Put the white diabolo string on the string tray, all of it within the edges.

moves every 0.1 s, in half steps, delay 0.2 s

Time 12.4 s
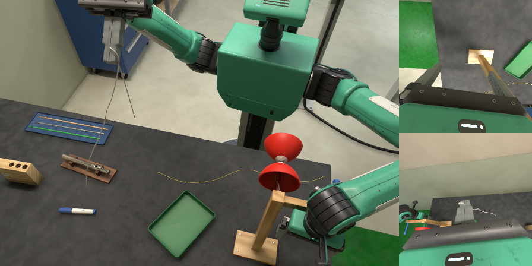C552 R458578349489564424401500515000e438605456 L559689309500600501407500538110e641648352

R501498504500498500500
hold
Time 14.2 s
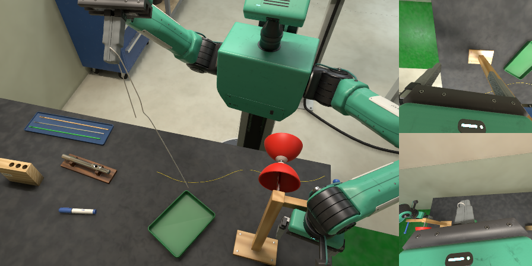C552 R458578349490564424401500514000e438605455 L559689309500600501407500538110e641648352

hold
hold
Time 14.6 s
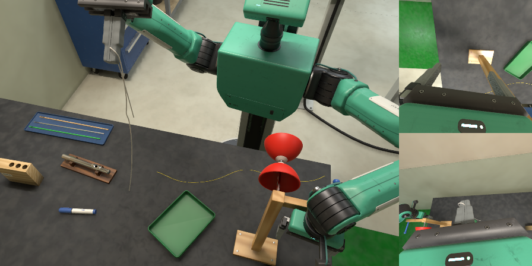C552 R458578349490564424401500514000e438605455 L559689309500600501407500538110e641648352

hold
hold
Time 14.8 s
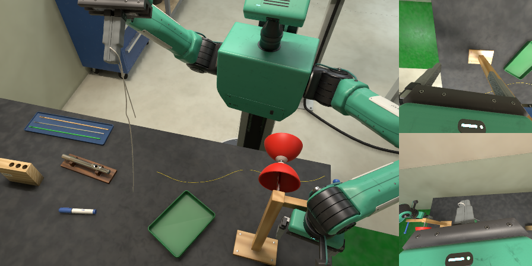C552 R458578349490564424401500514000e438605455 L559689309500600501407500538110e641648352

hold
hold
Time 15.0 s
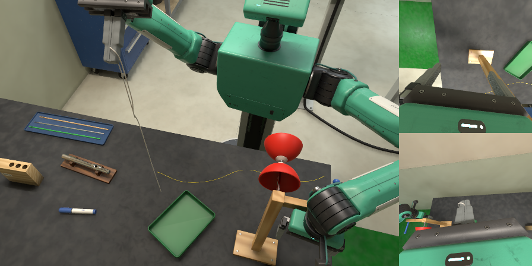C552 R458578349490564424401500514000e438605455 L559689309500600501407500538110e641648352

hold
hold
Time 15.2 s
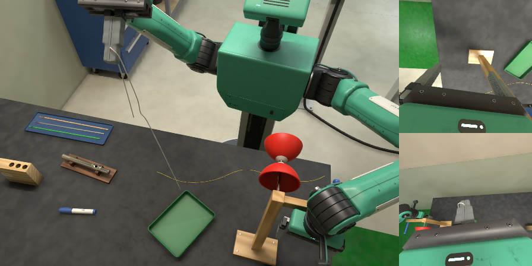C552 R458578349490564424401500514000e438605455 L559689309500600501407500538110e641648352

hold
hold
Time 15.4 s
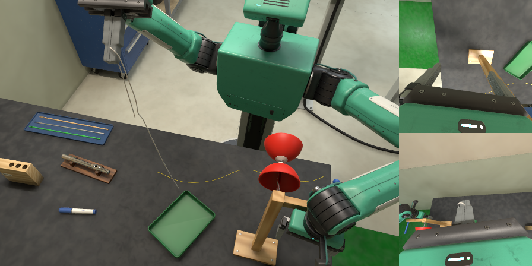C552 R458578349490564424401500514000e438605455 L559689309500600501407500538110e641648352

hold
hold
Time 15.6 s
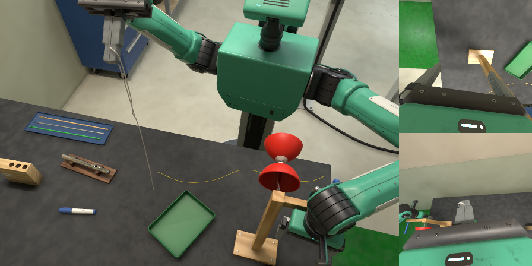C552 R458578349490564424401500514000e438605455 L559689309500600501407500538110e641648352

hold
hold
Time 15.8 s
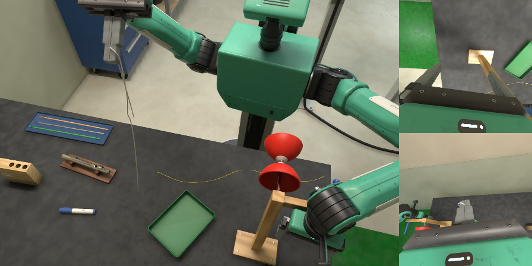C552 R458578349490564424401500514000e438605455 L559689309500600501407500538110e641648352

hold
hold
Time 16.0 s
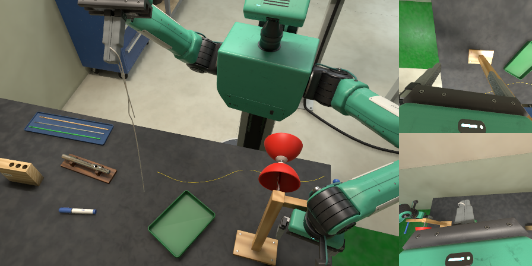C552 R458578349490564424401500514000e438605455 L559689309500600501407500538110e641648352

hold
hold
